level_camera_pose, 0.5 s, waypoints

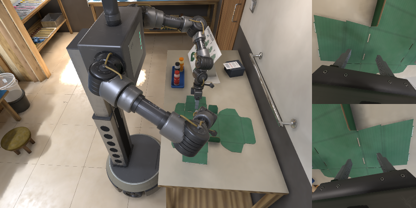R 184 978 627, 4 98 22, -15 22 -96, 74. L 224 977 889, -3 98 -22, -15 -22 -96, 74. Base. Camera 1821, -3 74 68, 100 5 0
R546744407504598522485522404074 L556744472497598478485478404074 B500500500

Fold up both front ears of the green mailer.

R521752405502599512485512402074 L533752481498599487485487402074
